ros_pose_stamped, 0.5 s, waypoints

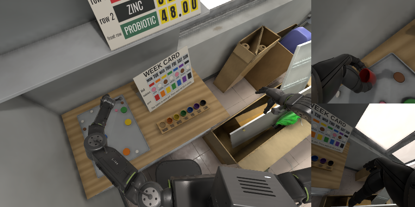R 420 -314 372, 0 0 -100, 100 0 0, 81, tips 13 -10 103, 18 89 104, 3 90 105, -11 90 102, -24 88 86. L 619 495 40, 0 0 -100, -84 -54 0, 34, tips 13 -15 104, 20 -62 105, 5 -62 105, -8 -34 53, -18 -33 48. Base. Camera 174 173 1009, 39 0 -92, -6 -100 -3
right_pose: {position: {x: 0.4196, y: -0.3136, z: 0.3718}, orientation: {x: -0.708, y: -0.707, z: 0.001, w: 0.001}}
right_gripper: {position: 0.0806}
right_thumb: {thumb_x: 0.0126, thumb_y: -0.0104, thumb_z: 0.1033}
right_index: {index_x: 0.0177, index_y: 0.0890, index_z: 0.1043}
right_middle: {middle_x: 0.0033, middle_y: 0.0896, middle_z: 0.1053}
right_ring: {ring_x: -0.0105, ring_y: 0.0899, ring_z: 0.1022}
right_little: {little_x: -0.0237, little_y: 0.0879, little_z: 0.0858}
left_pose: {position: {x: 0.6194, y: 0.4953, z: 0.0399}, orientation: {x: -0.878, y: 0.478, z: 0.001, w: 0.001}}
left_gripper: {position: 0.0340}
left_thumb: {thumb_x: 0.0129, thumb_y: -0.0151, thumb_z: 0.1044}
left_index: {index_x: 0.0203, index_y: -0.0616, index_z: 0.1054}
left_middle: {middle_x: 0.0054, middle_y: -0.0618, middle_z: 0.1052}
left_ring: {ring_x: -0.0079, ring_y: -0.0342, ring_z: 0.0530}
left_little: {little_x: -0.0179, little_y: -0.0331, little_z: 0.0482}
base: {forward: 0.0000, left: 0.0000, turn_left: 0.000}

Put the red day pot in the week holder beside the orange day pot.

right_pose: {position: {x: 0.4191, y: -0.3137, z: 0.3720}, orientation: {x: -0.708, y: -0.707, z: 0.001, w: 0.001}}
right_thumb: {thumb_x: 0.0125, thumb_y: -0.0103, thumb_z: 0.1033}
right_index: {index_x: 0.0178, index_y: 0.0890, index_z: 0.1043}
left_pose: {position: {x: 0.5742, y: 0.4105, z: 0.0691}, orientation: {x: -0.831, y: 0.556, z: 0.000, w: -0.001}}
left_gripper: {position: 0.0189}
left_thumb: {thumb_x: 0.0139, thumb_y: -0.0310, thumb_z: 0.1015}
left_index: {index_x: 0.0192, index_y: -0.0550, index_z: 0.1044}
left_middle: {middle_x: 0.0054, middle_y: -0.0526, middle_z: 0.1027}
left_ring: {ring_x: -0.0089, ring_y: -0.0341, ring_z: 0.0500}
left_little: {little_x: -0.0173, little_y: -0.0331, little_z: 0.0446}
base: {forward: 0.0002, left: 0.0001, turn_left: 0.000}
